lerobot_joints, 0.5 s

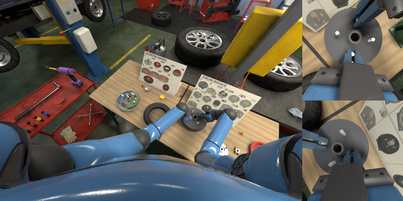R joints 38 5 93 28 -93 -77, 469 -385 96, 34 32 -88, 68 -74 -1, 11. L joints -49 29 59 15 -63 -33, 448 -284 97, 10 -47 -88, -98 -21 1, 11. Torso joints 840. Base. Camera 105 -2 892, 53 2 -85, 3 -100 0
{"right_j1.pos": 37.6, "right_j2.pos": 5.3, "right_j3.pos": 93.0, "right_j4.pos": 27.5, "right_j5.pos": -92.9, "right_j6.pos": -77.4, "right_grip.pos": 12, "left_j1.pos": -48.9, "left_j2.pos": 28.6, "left_j3.pos": 59.5, "left_j4.pos": 15.1, "left_j5.pos": -63.5, "left_j6.pos": -32.5, "left_grip.pos": 12, "t1.pos": 840.3, "forward.pos": 0.0, "left.pos": 0.0, "turn_left.pos": 0.0}

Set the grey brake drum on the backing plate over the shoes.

{"right_j1.pos": 37.9, "right_j2.pos": 4.3, "right_j3.pos": 95.6, "right_j4.pos": 28.0, "right_j5.pos": -94.0, "right_j6.pos": -76.8, "right_grip.pos": 0, "left_j1.pos": -48.9, "left_j2.pos": 27.5, "left_j3.pos": 62.0, "left_j4.pos": 15.0, "left_j5.pos": -64.6, "left_j6.pos": -32.3, "left_grip.pos": 0, "t1.pos": 841.5, "forward.pos": 0.2, "left.pos": 0.1, "turn_left.pos": 0.0}
